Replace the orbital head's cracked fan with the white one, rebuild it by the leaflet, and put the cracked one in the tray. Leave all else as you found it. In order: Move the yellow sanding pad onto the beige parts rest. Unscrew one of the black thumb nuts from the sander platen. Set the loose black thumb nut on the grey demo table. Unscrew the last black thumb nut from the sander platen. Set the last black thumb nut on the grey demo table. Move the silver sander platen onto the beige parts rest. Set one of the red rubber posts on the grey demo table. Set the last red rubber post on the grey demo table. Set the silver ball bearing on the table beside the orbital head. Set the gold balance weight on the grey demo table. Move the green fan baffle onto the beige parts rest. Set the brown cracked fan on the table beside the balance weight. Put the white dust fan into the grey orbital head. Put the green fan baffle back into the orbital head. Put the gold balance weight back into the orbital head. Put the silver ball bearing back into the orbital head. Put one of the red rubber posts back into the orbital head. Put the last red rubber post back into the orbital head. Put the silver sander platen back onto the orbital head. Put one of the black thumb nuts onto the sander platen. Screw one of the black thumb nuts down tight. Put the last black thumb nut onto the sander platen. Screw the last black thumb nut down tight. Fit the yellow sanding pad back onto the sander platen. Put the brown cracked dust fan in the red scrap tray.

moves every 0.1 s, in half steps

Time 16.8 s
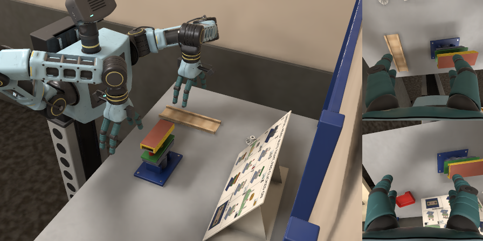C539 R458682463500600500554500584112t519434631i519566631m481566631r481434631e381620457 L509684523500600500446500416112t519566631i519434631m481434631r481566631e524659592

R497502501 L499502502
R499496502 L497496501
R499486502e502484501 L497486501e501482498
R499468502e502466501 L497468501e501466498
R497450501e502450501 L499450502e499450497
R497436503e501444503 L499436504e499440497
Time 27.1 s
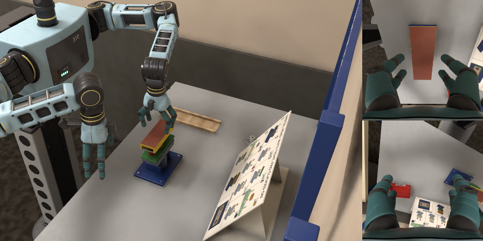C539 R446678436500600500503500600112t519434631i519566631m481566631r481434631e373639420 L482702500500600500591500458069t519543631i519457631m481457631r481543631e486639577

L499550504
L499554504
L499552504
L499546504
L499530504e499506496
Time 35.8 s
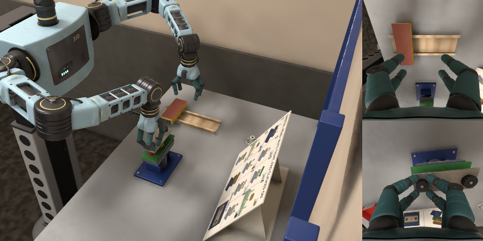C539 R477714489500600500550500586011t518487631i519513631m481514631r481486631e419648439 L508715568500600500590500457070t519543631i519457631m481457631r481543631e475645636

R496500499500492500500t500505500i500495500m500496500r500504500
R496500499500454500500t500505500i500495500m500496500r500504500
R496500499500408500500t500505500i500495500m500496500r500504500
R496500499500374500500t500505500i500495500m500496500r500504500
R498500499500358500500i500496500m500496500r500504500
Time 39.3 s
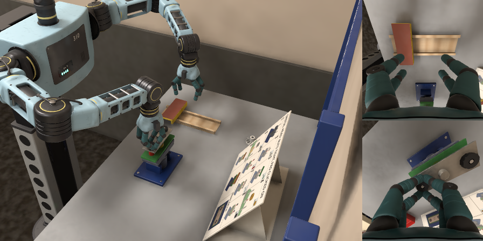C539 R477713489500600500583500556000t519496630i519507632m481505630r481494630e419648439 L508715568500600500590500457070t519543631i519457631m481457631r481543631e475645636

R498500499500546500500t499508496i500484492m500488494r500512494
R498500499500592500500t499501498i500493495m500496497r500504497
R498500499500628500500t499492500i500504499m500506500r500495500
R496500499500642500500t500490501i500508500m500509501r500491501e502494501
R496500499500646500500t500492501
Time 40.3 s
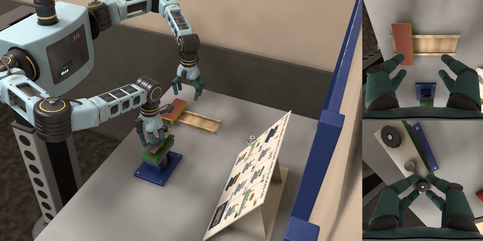C539 R477713489500600500551500414013t519485631i519514631m481514631r481485631e419648439 L508715568500600500590500457070t519543631i519457631m481457631r481543631e475645636

R496502499500648500500
R496500499498648499500
R496498499500650500500
R498500499500650500500
R498502499500648500500
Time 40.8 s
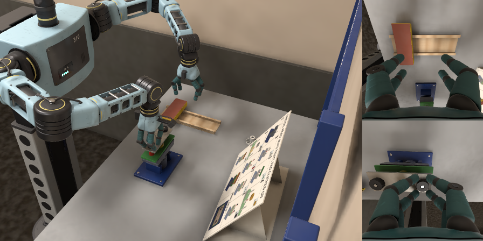C539 R477713489500600500452500412012t519486631i519514631m481514631r481485631e419648439 L508715568500600500590500457070t519543631i519457631m481457631r481543631e475645636

R498502499500648500500
R496502499500648500500
R496502499500650500500
R496502499500650500500e503494503
R498502499500648500500
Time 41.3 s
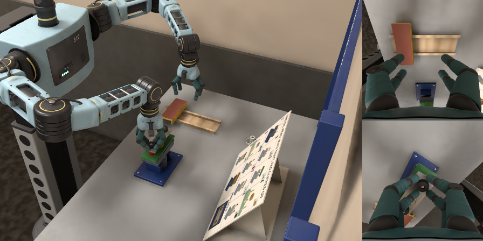C539 R477713489500600500400500497012t519486631i519514631m481514631r481485631e419648439 L508715568500600500590500457070t519543631i519457631m481457631r481543631e475645636

R498500499500648500500
R497502501500648500500
R496502501500650500500
R496502499500650500500
R496500499500648500500
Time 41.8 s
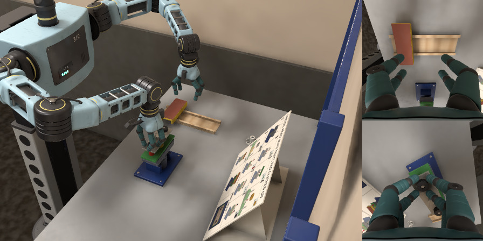C539 R477713489500600500447500585012t519486631i519514631m481514631r481485631e419648439 L508715568500600500590500457070t519543631i519457631m481457631r481543631e475644636

R498500499500648500500e503494503
R498500499500648500500 Le500504500
R498502499500642500500e503494503
R496502499500602500500 Le500506500
R498500499500558500500
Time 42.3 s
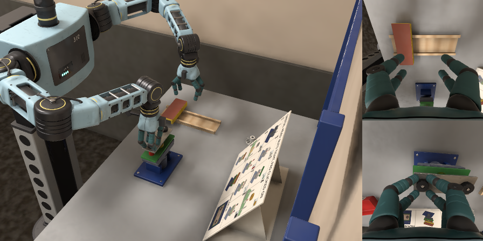C539 R477713489500600500541500591012t519486631i519514631m481514631r481485631e419647439 L508715568500600500590500457070t519543631i519457631m481457631r481543631e475645636

hold
hold
hold
R496502499
R496502499501496498500t500506500i500494500m500495500r500506500
R496502501501492498500
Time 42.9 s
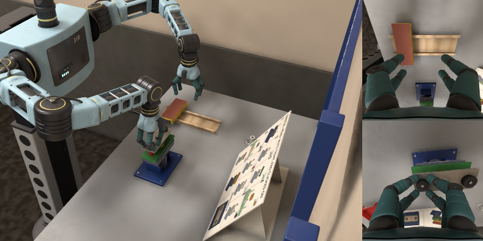C539 R477713489500600500549500587011t519487631i519514631m481514631r481486631e419648439 L508715568500600500590500457070t519543631i519457631m481457631r481543631e475645636

R496502501500484500500t500506500m500495500
R496502501500474500500t500506500i500494500m500495500r500506500
R496502499500450500500i500494500m500495500r500506500
R498500499500414500500m500495500e500496500
R498500499500384500500t500505498i500494497m500495498r500506497
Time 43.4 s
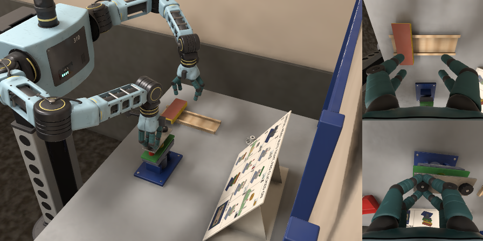C539 R476713489500600500525500597000t519494632i519507632m481507631r481493632e419648439 L508715568500600500590500457070t519543631i519457631m481457631r481543631e475645636

R498500499500366500500t500508497i500489495m500491496r500511495
R496502499500358500500t500513493i500481490m500484491r500518490
R496502499500356500500m500484492
R498500499500354500500
R497500501500354500500e503494503
